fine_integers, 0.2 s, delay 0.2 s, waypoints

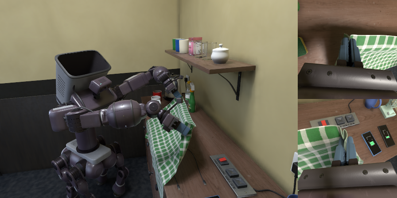R 1011 -93 1084, 85 20 -49, 42 -82 39, 3. L 720 346 1063, 63 14 -77, 49 -84 25, 3. Camera 1368 -771 1509, -60 73 -33, 79 62 -6
101065,-9305,108442,24597,8889,15230,277,72015,34626,106295,27602,8788,10440,268

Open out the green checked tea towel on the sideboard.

103767,-4645,104442,24614,8979,14997,0,77694,40350,100295,29089,9438,9263,561
